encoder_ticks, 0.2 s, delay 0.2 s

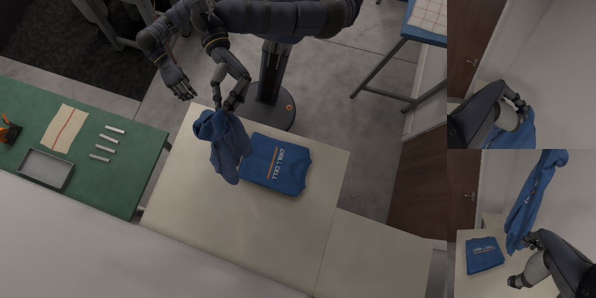R joints 28 49 0 115 94 -81 -4, 467 -227 1311, -2 44 -90, 70 65 30, 75, tips 15 1 125, 21 92 126, 4 92 125, -12 93 122, -27 94 107. L joints 129 -6 -97 58 51 -108 162, 648 10 1661, 95 3 -31, 3 -100 0, 0, tips 13 -34 122, 22 -47 124, 9 -50 127, -13 -48 122, -27 -49 109. Torso joints 931. Base. Camera 862 130 2196, -22 -16 -96, -35 93 -8
2361,2606,2052,3360,3117,1121,2000,75,15,1,125,21,92,126,4,92,125,-12,93,122,-27,94,107,3520,1974,942,2704,2630,819,3886,0,13,-34,122,22,-47,124,9,-50,127,-13,-48,122,-27,-49,109,931,0,0,2048

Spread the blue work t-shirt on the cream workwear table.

2358,2602,2053,3366,3116,1126,1986,76,15,1,125,21,92,126,4,92,125,-12,93,122,-27,94,107,3519,1973,941,2700,2627,820,3886,0,19,-62,110,18,-29,115,5,-37,120,-12,-47,122,-28,-50,109,931,0,0,2048
